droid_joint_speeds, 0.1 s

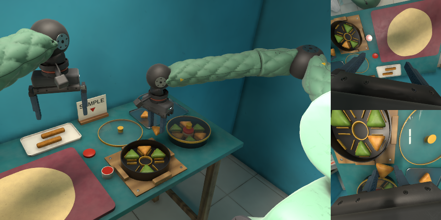R joints 103 15 -100 100 -80 82 -43, 702 139 81, 1 0 -100, 81 59 1, 44. L joints 145 74 -124 120 111 -99 43, 580 448 260, 0 0 -100, 0 100 0, 110. Torso joints 477. Camera -100 371 682, 81 -26 -53, -27 -96 6

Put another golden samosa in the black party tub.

[0.05, -0.04, 0.04, 0.42, -0.01, -0.05, -0.03, 0.62, 0.00, -0.01, 0.00, -0.01, 0.01, 0.00, 0.00, 0.00, -0.004]
